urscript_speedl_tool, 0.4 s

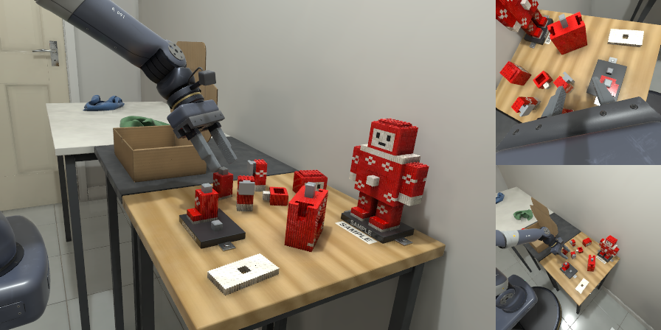R -38 208 673, 56 78 -28, -45 0 -89, 54. Base. Camera 321, 2 30 95, 100 -6 0

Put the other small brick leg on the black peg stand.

speedl(in_tool([-0.010, -0.066, -0.010, 0.65, -0.13, -0.86]), a=5)
rq_move(130)
set_base([0.000, 0.000, 0.000])
